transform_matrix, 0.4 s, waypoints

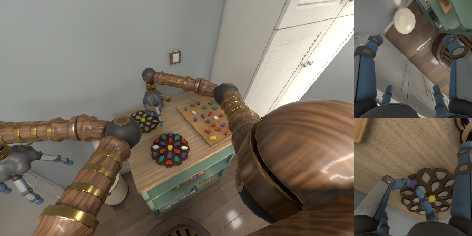R 767 -281 45, -1 0 -100, 14 99 0, 25, tips 0 -22 179, 139 0 164, 0 23 179, -139 0 164. L 604 328 119, 0 0 -100, 0 -100 0, 195, tips 0 110 179, 110 0 179, 0 -110 179, -110 0 179. Base. Head -32 46. Camera 107 -45 710, 59 -37 -72, -53 -85 0
right matrix: -0.990 0.139 -0.007 0.767 0.139 0.990 0.003 -0.281 0.007 0.002 -1.000 0.045; gripper: 0.025; thumb: 0.000 -0.022 0.179; index: 0.139 0.000 0.164; middle: 0.000 0.023 0.179; ring: -0.139 0.000 0.164
left matrix: 1.000 0.000 -0.002 0.604 0.000 -1.000 0.002 0.328 -0.002 -0.002 -1.000 0.119; gripper: 0.195; thumb: 0.000 0.110 0.179; index: 0.110 0.000 0.179; middle: 0.000 -0.110 0.179; ring: -0.110 0.000 0.179
base: 0.000 0.000 0.000
head: -0.557 0.802

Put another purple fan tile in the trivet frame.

right matrix: -0.987 0.163 -0.006 0.669 0.163 0.987 0.001 -0.401 0.006 0.000 -1.000 0.063; index: 0.147 0.000 0.156; middle: 0.000 0.022 0.180; ring: -0.147 0.000 0.156
left matrix: 1.000 0.000 -0.002 0.604 0.000 -1.000 0.002 0.328 -0.002 -0.002 -1.000 0.120
